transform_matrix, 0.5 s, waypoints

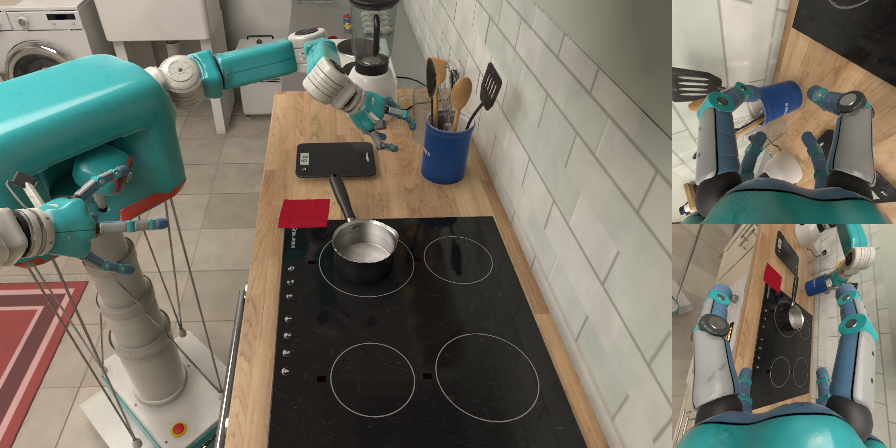R 442 -78 320, -18 85 -49, 91 33 25, 126, tips 0 -73 123, 72 0 123, 0 72 123, -72 0 123. L 477 527 225, 35 66 -66, 46 -74 -49, 68, tips 0 41 123, 41 0 123, 0 -41 123, -41 0 123. Camera 1067 -278 801, -53 55 -65, 73 69 -1
right matrix: -0.373 0.911 -0.175 0.442 0.404 0.330 0.853 -0.078 0.835 0.248 -0.491 0.320; gripper: 0.126; thumb: 0.000 -0.073 0.123; index: 0.072 0.000 0.123; middle: 0.000 0.072 0.123; ring: -0.072 0.000 0.123
left matrix: 0.814 0.463 0.351 0.477 0.136 -0.740 0.659 0.527 0.565 -0.488 -0.665 0.225; gripper: 0.068; thumb: 0.000 0.041 0.123; index: 0.041 0.000 0.123; middle: 0.000 -0.041 0.123; ring: -0.041 0.000 0.123

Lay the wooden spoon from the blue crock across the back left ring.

right matrix: -0.374 0.911 -0.176 0.442 0.403 0.330 0.853 -0.078 0.835 0.248 -0.491 0.321
left matrix: 0.804 0.589 0.077 0.515 0.166 -0.347 0.923 0.642 0.570 -0.730 -0.377 0.291
